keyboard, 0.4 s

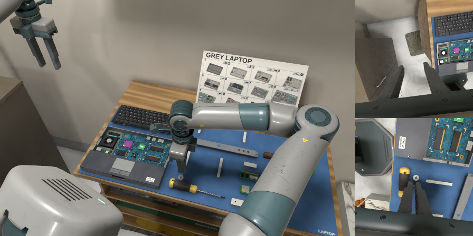R 13 793 527, 1 100 -1, 27 1 96, 8. L -454 542 796, 1 100 0, 96 -1 -27, 52. Base. Camera 1696, 0 72 70, 100 0 0

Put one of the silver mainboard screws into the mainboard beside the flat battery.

R> a80 f9 w40 x7
